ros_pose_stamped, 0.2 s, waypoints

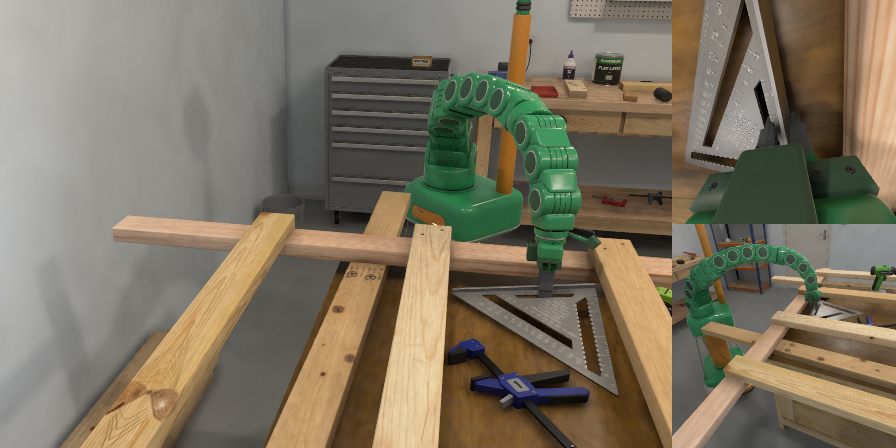R 432 710 894, 11 12 -99, -73 -66 -16, 20. Camera 1536 1514 1608, -52 -76 -39, -83 56 0
pose: {position: {x: 0.4324, y: 0.7102, z: 0.8939}, orientation: {x: -0.911, y: 0.405, z: -0.025, w: 0.076}}
gripper: {position: 0.0204}

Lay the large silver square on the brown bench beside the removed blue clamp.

pose: {position: {x: 0.4340, y: 0.7091, z: 0.8879}, orientation: {x: -0.913, y: 0.406, z: -0.014, w: 0.031}}
gripper: {position: 0.0150}
